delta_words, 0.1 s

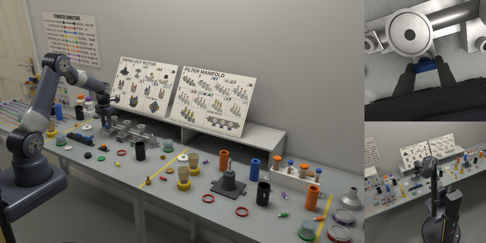R -440 780 1599, 0 100 0, 84 0 -55, 37. Base. Camera 853, 0 43 90, 100 1 0

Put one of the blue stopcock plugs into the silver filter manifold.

R up 2 tipaway 0 close 8 B500500500
